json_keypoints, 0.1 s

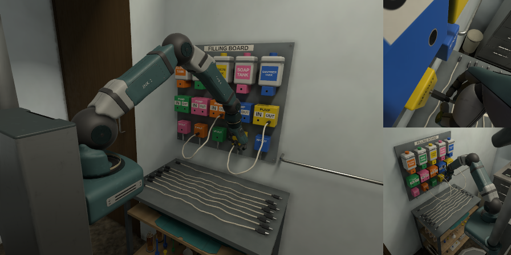R 692 -156 218, 41 51 -76, -1 -83 -56, 6, tips 18 32 106, 18 62 108, 6 43 75. Base. Camera -251 -489 591, 82 50 -28, 53 -85 3
{"arm": {"points": [643.1, -216.8, 309.6, 691.9, -145.6, 225.3, 691.6, -166.8, 211.1], "thumb": [17.7, 32.1, 106.3], "index": [17.8, 62.2, 107.7], "middle": [6.1, 43.2, 74.5]}, "base": [0.0, 0.0, 0.000]}

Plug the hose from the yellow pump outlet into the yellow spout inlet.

{"arm": {"points": [636.1, -216.6, 307.6, 684.8, -145.5, 223.1, 684.8, -166.7, 209.1], "thumb": [17.5, 31.8, 106.7], "index": [17.7, 61.7, 107.6], "middle": [5.7, 43.3, 75.2]}}
